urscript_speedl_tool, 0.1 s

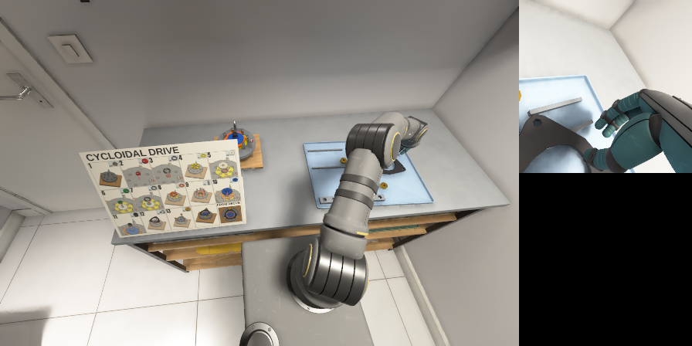R 552 639 518, 0 100 0, 88 0 47, 24, tips 13 21 105, 20 58 105, 5 58 105. Base. Head -6 57. Camera 690, 0 83 55, 100 0 0

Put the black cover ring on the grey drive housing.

speedl(in_tool([-0.004, -0.002, 0.061, -0.02, 0.04, 0.00]), a=5)
rq_move(178)
set_thumb([0.000, 0.000, 0.000])
set_index([0.000, 0.000, 0.000])
set_middle([0.000, 0.000, 0.000])
set_base([0.000, 0.000, 0.00])
set_head([0.00, 0.00])
